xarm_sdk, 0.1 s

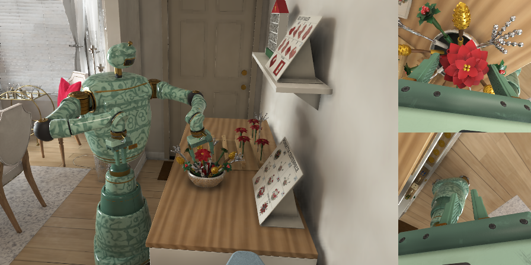R 393 -241 1046, 0 1 -100, 7 -100 -1, 25. L 571 119 1022, 5 25 -97, -41 -88 -25, 91. Base. Camera 1546 -982 1691, -63 69 -35, 73 68 2
right.set_servo_cartesian([393.0, -241.2, 1045.9, -179.5, -0.1, 4.1])
right.set_gripper_position(191)
left.set_servo_cartesian([571.1, 118.6, 1021.9, -165.4, 3.5, -24.0])
left.set_gripper_position(707)
base.move(0.0, 0.0, 0.0)

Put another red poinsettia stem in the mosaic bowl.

right.set_servo_cartesian([392.9, -241.1, 1045.9, -179.6, -0.1, 4.2])
left.set_servo_cartesian([573.2, 114.0, 1032.8, -165.4, 3.5, -24.0])
base.move(0.0, -0.1, 0.0)
